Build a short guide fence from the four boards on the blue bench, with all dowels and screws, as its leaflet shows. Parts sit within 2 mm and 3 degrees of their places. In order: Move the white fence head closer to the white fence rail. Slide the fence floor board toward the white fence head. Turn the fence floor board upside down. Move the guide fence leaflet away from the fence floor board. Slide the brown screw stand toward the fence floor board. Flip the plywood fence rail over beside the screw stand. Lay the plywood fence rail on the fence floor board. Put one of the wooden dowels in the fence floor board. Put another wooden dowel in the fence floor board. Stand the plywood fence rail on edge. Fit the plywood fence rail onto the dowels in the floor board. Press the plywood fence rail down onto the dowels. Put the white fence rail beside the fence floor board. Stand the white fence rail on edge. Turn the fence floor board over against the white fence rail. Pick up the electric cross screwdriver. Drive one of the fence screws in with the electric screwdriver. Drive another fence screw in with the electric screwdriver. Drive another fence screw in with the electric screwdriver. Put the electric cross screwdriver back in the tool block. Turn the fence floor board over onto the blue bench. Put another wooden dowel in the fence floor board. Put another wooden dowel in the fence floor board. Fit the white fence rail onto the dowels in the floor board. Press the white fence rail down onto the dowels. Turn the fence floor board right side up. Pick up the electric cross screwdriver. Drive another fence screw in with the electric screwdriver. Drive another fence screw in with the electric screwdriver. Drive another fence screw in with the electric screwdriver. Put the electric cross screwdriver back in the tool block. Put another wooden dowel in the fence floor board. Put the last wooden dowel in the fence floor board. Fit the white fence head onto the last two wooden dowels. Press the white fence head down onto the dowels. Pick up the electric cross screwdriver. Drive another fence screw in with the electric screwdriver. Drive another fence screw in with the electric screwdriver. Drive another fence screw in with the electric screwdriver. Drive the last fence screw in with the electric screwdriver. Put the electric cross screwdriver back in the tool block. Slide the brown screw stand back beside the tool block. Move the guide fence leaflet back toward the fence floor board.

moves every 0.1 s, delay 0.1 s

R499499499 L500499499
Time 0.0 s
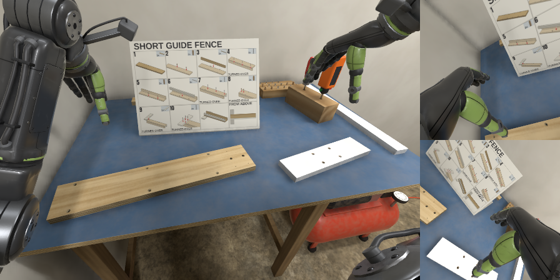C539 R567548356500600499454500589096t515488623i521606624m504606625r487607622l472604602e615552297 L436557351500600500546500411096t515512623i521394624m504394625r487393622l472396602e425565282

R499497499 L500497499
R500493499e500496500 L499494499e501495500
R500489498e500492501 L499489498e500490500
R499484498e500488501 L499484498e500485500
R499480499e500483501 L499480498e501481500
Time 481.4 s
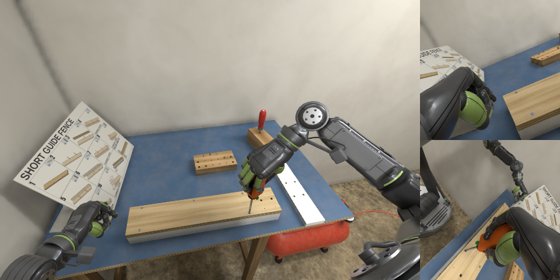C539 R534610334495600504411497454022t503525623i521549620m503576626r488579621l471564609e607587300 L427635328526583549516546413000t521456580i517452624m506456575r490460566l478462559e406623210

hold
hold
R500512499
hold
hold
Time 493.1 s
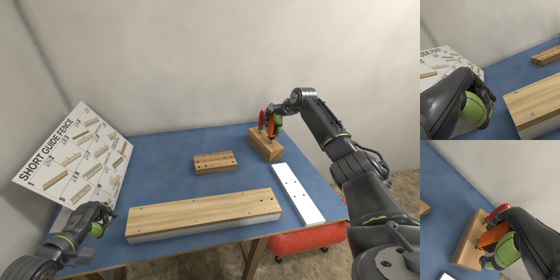C539 R564623421503600503468498595062t509508624i522575625m504595625r488601622l470586610e582584323 L427635327526583549516546413000t521456580i517452624m506456575r490460566l478462559e406623209

Ri500504499m500495500r499499500l501501500
Rt502501500i501487502m500493500r500489502l499495502
Ri501483504m500492500r500485502l498493503
Ri500489502r500486501l499494502
Rr500489500l499496501
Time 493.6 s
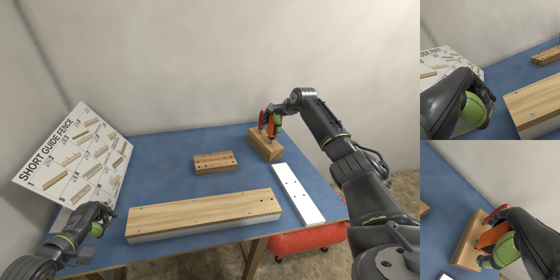C539 R563623421504600504468498595066t515507624i521589625m504588625r487597622l473590609e582584323 L427635327526583549516546413000t521456580i517452624m506456575r490460566l478462559e406623209

R499494498r500491500
R499486498r500495500l500500501
R500476499
R500468499l500501500
R500464498
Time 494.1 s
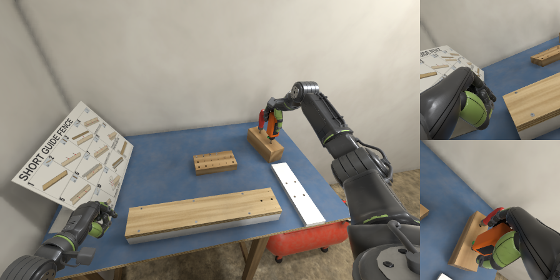C539 R563617421504600504468498595064t515507624i521586625m504586625r487587622l472588609e582582323 L427635327526583549516546413000t521456580i517452624m506456575r490460566l478462559e406623209

R500461497
R500462498
R500467498
R499477498
R499489498
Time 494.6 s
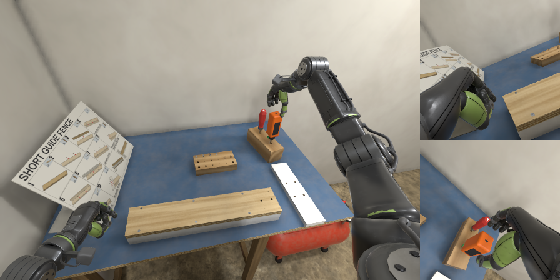C539 R564599421504600504468497595064t515507624i521586625m504586625r487587622l472588609e582575326 L427635327526583549516546413000t521456580i517452624m506456575r490460566l478462559e406623209

hold
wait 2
Ri500501500m500499500
Rt500495501i499506501m500487496r500493499l501499500
Rt500488500i497513500m501467479r501473490l503482501
Rt500484499i495516499m501461461r502455466l506458488
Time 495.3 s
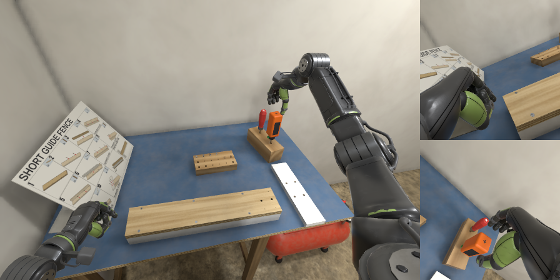C539 R563597421504600504468498595065t515506624i521588626m504583625r487586621l472588609e581574326 L427635327526583549516546413000t521456580i517452624m506456575r490460566l478462559e406623209

Rt500485498i495513498m501472459r502462450l506453464
Ri497507498m500489470r502481456l503471453
Rm501497486r501497477
Rm501499494
Rr500500498l501500497
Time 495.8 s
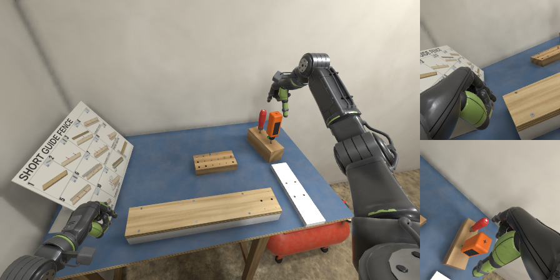C539 R563597421504600504468498595071t515488623i515604624m505544577r490540568l478539566e581574326 L427635327526583549516546413000t521456580i517452624m506456575r490460566l478462559e406623209

R494502497500502500500t501512502i500488501m500500499l501500496
R484511494500506500500
R473521492499509501500t500513501i500488500e500514495
R465528490499512501500t500509497i500490490
R460531488499513501500t499510491i500489484
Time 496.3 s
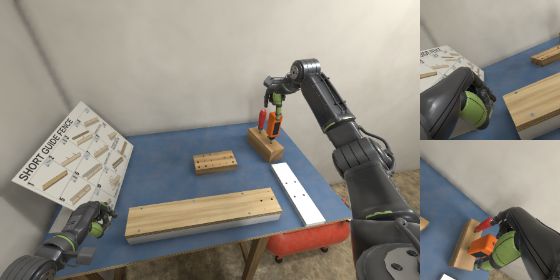C539 R557603419503600503476498597053t516499625i515591626m506543575r490540566l479539560e581578325 L427635327526583549516546413000t521456580i517452624m506456575r490460566l478462559e406623209

R458533487500514501500t500512484i501489483
R459532488500514502500t500510485i501491490
R459532488499514502500t501511490i501490497
R459532488499514501500t501512496i501488500
R459533487500514501500i501490500
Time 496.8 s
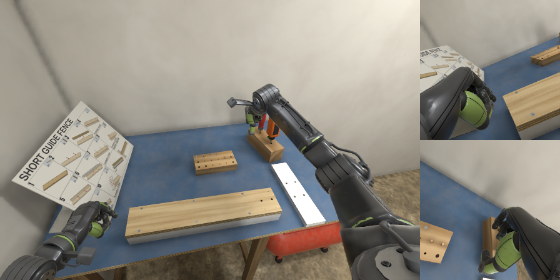C539 R536621413501600501501499600028t516516608i516574608m506543575r490540566l479539559e574589324 L427635327526583549516546413000t521456580i517452624m506456575r490460566l478462559e406623209

R462535488500513501500t502510499i501495500
R467539490500510501500t501506499i500497499
R475538492500506501500t500502500i500499500
R484531494t500501498i502490496m500500498r500500499l500500499
R493520497t500498500i500499500m500501500r500500499l500499500
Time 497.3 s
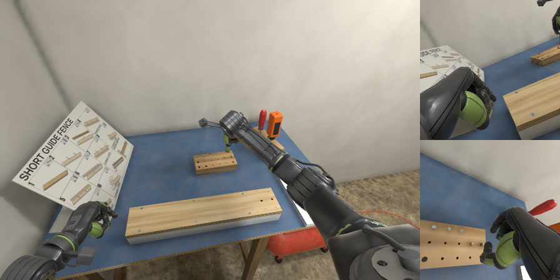C539 R517641407500600500522500598010t517529606i518565608m506543574r490540566l479539559e560599323 L427635327526583549516546413000t521456580i517452624m506456575r490460566l478462559e407623209

R498508498500500500500t501506497i501493497m500500499
Rt500501501i499504502m500500501r500500501l500500501
Rt500501501
hold
hold
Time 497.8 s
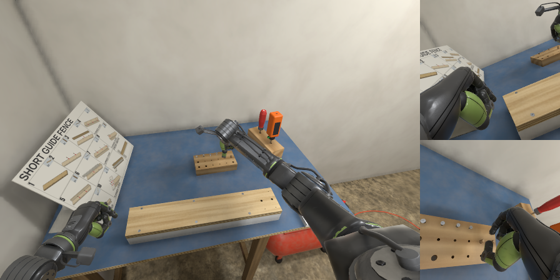C539 R515647407500600500522500598007t517531606i518562607m506543574r490540566l478539560e558601322 L427635327526583549516546413000t521456580i517452624m506456575r490460566l478462559e407623209

hold
R501498500
hold
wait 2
R501504499
R501509499
